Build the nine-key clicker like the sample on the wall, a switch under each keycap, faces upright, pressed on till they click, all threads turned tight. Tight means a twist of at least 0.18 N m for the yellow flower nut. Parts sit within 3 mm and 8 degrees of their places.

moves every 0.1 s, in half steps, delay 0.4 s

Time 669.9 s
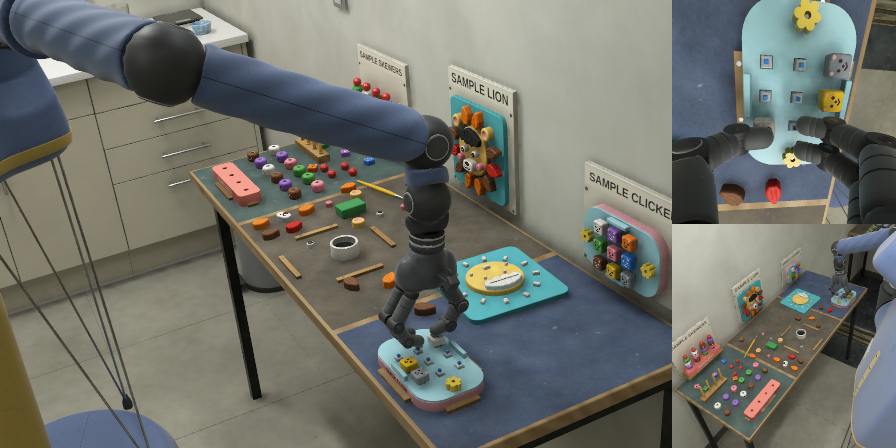C527 R514721571491600496410490458020t500479656i515522660m485522660e427581558

Rt500490513
Rt500488515
R489514494t500484515i500503500m500503500
R489492494t500481516
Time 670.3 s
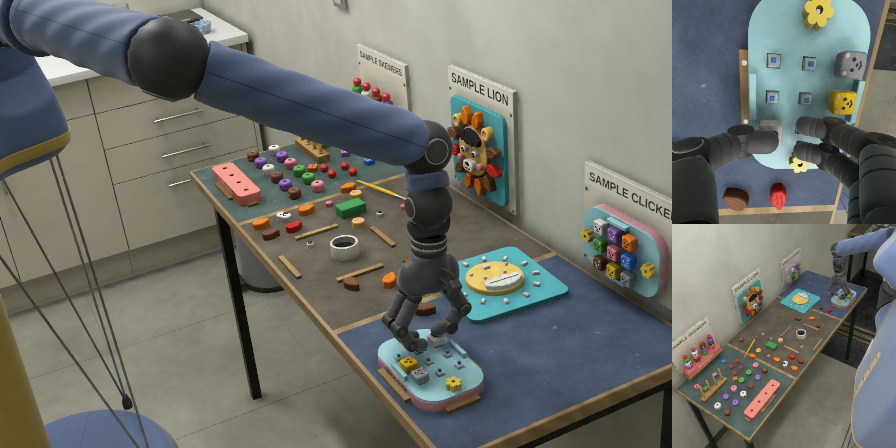C527 R515723571493600496410492457016t500483650i515522660m485522660e428581559

R493474497t500480515
R497466500t500482512
R497462513500502503500t500488506
R496460530500506500500t500497500
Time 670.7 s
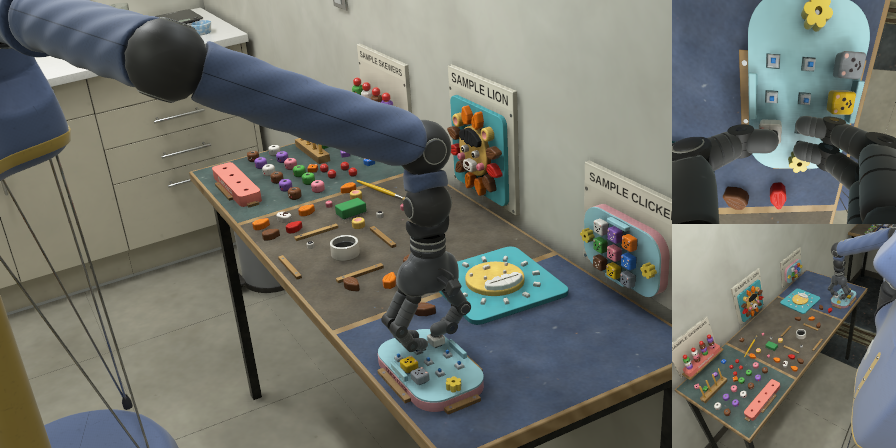C527 R515722571493600496410492457019t500481654i515523660m485523661e426581558

R495470560500514497500t500509493e508508506
R497484596501522496500t500512492
R501494619502526494500t500509494
R502500625501526496500
